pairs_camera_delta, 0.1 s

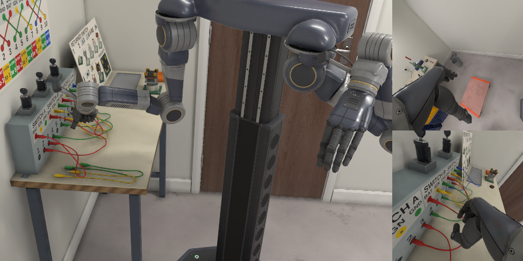R -440 -18 1516, -43 77 48, 6 -50 86, 5, tips 18 33 106, 18 62 108, 6 44 74, -10 40 66, -21 39 60. L 298 45 910, -5 86 50, 58 -39 72, 96, tips 15 12 123, 21 -106 124, 4 -106 125, -13 -107 122, -28 -104 102. Base. Camera 885, 5 -86 -50

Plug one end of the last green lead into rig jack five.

R: position x=+15 y=+24 z=-5 rotation rx=-0.3 ry=+1.0 rz=-0.1 grip=+1 thumb thumb_x=+0 thumb_y=+0 thumb_z=+0 index index_x=+0 index_y=+0 index_z=+0 middle middle_x=+0 middle_y=+0 middle_z=+0 ring ring_x=+0 ring_y=+0 ring_z=+0 little little_x=+0 little_y=+0 little_z=+0 | L: position x=+0 y=+0 z=+0 | base forward=+0 left=+0 turn_left=+0.0
